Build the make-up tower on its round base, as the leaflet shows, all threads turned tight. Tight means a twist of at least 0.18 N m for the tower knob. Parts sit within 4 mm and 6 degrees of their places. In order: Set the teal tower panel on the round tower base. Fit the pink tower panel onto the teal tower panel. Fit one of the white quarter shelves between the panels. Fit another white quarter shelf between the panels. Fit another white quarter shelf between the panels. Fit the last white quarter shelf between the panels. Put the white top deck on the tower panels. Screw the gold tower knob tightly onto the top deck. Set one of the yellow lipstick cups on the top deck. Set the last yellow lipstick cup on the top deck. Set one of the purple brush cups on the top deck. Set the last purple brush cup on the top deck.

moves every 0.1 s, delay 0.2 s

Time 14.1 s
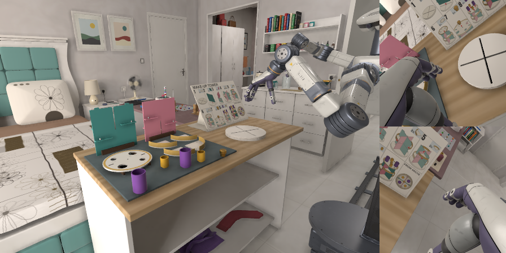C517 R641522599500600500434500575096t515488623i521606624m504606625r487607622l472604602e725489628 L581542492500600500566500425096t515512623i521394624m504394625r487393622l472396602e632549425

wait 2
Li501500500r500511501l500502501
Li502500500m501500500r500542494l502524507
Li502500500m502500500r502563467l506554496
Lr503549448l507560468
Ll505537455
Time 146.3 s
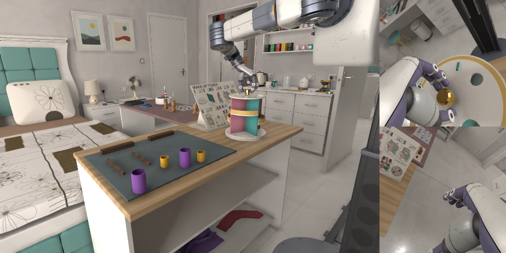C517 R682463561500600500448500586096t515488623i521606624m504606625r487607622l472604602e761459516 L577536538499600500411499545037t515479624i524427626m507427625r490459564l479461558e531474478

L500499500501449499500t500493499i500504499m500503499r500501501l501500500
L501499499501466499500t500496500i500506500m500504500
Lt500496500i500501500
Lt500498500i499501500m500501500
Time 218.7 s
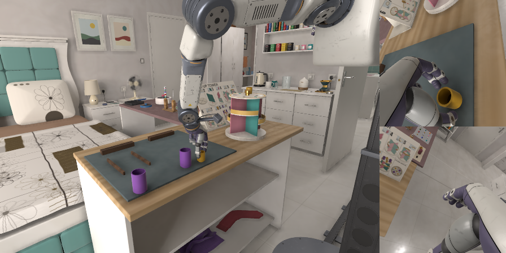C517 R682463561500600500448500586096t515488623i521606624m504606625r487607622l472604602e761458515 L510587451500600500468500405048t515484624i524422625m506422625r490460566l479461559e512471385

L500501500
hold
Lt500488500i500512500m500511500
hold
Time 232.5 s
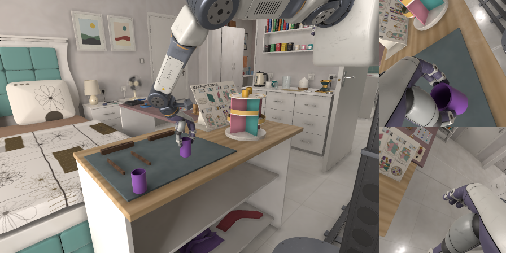C517 R682463561500600500448500586096t515488623i521606624m504606625r487607622l472604602e761459516 L495569442500600500440500420039t514481624i523428626m506427625r490458556l478459551e514465379

L528460543500491499500t502484497m500507498
L530464547500490499500t502482496i499509498m500508497
L532469549500490500500t501481496
L534471551500490500500m500508498
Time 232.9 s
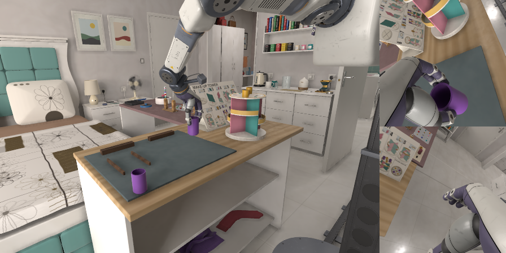C517 R683463561500600500448500586096t515488623i521606624m504606625r487607622l472604602e761459516 L504552456500600500450500413039t515481624i523428626m506427625r490457556l478459551e517460374

L534475551500491499500t501484497i500508498m500507498
L535477552500491499500t501487498i500506499m500506499
L535479553500491499500
L535480553500490500500t502487498e484510542
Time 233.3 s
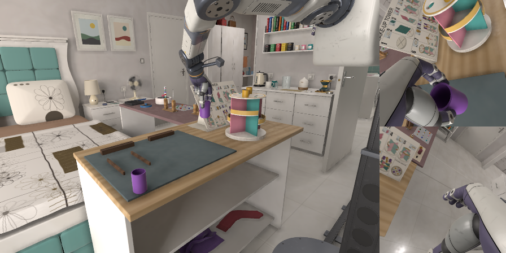C517 R682463561500600500448500586096t515488623i521606624m504606625r487607622l472604602e761459516 L517540475500600499462500408038t514481624i524428625m507427625r490457556l478459551e514462379

L535481553500490500500i499507499
L535481553500490500500
L536483554501490499500
L535484554501490500500
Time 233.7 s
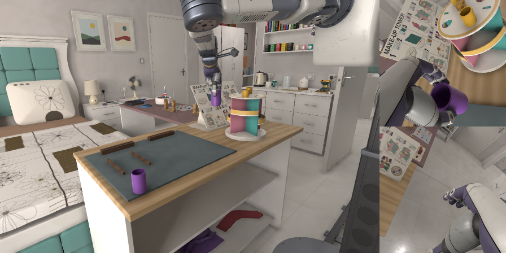C517 R682463561500600500448500586096t515488623i521606624m504606625r487607622l472604602e761459516 L531532497500600499473499404039t515481624i524427626m507427626r490457556l478459551e508467395

L535485554500490500500
L535486554500491500500
L535488553500491499500e509504566
L534493550500491500500e514503564
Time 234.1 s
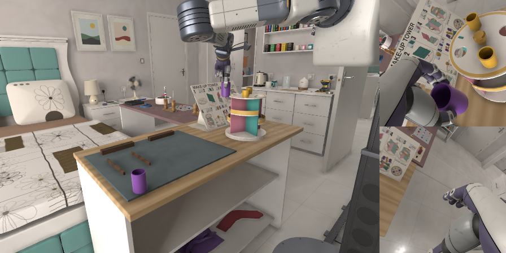C517 R682463561500600500448500586096t515488623i521606624m504606625r487607622l472604602e761459516 L546525518500600499487500401039t515481624i524427626m507427626r490457556l478459551e505471420

L528499542501493500500t501485497i499508498m500507498e515504551
L523505533501495500500t501483497i499509498m500508498e515506540
L513511520500496500500t502481496m499509497
L506514509500497500500t501487498i499507499m499506498
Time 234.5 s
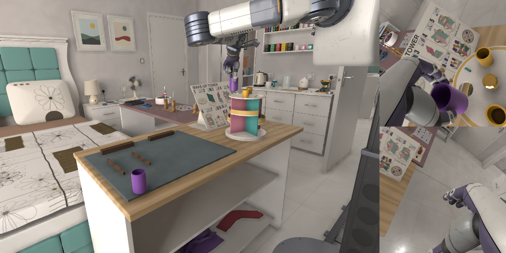C517 R683463561500600500448500586096t515488623i521606624m504606625r487607622l472604602e761459516 L559522538501600500498500400039t515481624i524428626m507427626r490457556l478459551e510473446

L501510502
hold
L500500500
hold
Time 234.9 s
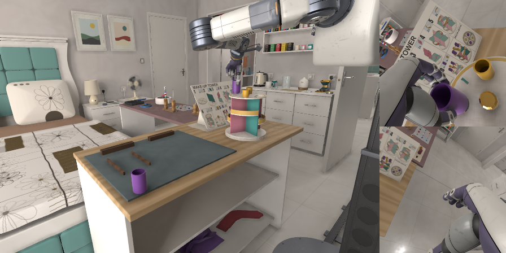C517 R682463561500600500448500586096t515488623i521606624m504606625r487607622l472604602e761459516 L563527544501600499502499400039t515481624i524428626m506427625r490457556l478459551e513476452

hold
L500502499
L501504499501500499500
L501505499
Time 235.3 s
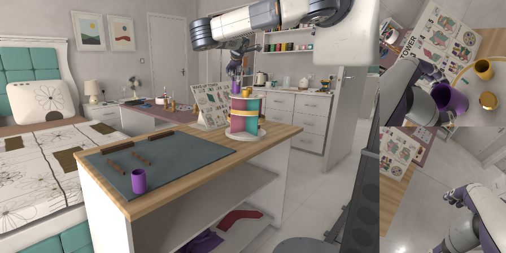C517 R682463561500600500448500586096t515488623i521606624m504606625r487607622l472604602e761459516 L563527544501600500502500400039t515481624i524428626m506427625r490457556l478459551e513476452

L500504499
L499504500
L500504500
L500504500
